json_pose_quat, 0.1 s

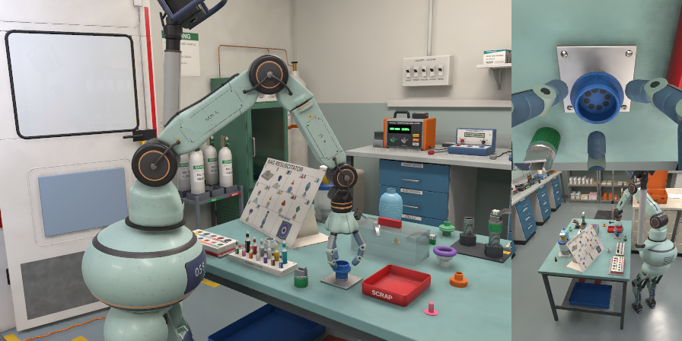R 475 152 847, 1 0 -100, 49 -87 1, 57, tips 0 -37 146, 32 18 146, -32 18 146. Base. Camera 514 -1104 1342, -22 96 -18, 98 22 -3
{"arm": {"position": [0.475, 0.152, 0.847], "rotation": [0.003, 0.967, 0.253, 0.003], "gripper": 0.057, "thumb": [0.000, -0.037, 0.146], "index": [0.032, 0.018, 0.146], "middle": [-0.032, 0.018, 0.146]}, "base": [0.000, 0.000, 0.000]}

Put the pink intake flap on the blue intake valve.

{"arm": {"position": [0.489, 0.142, 0.881], "rotation": [0.005, 0.974, 0.227, 0.007], "gripper": 0.036, "thumb": [0.000, -0.026, 0.146], "index": [0.023, 0.013, 0.146], "middle": [-0.022, 0.013, 0.146]}}
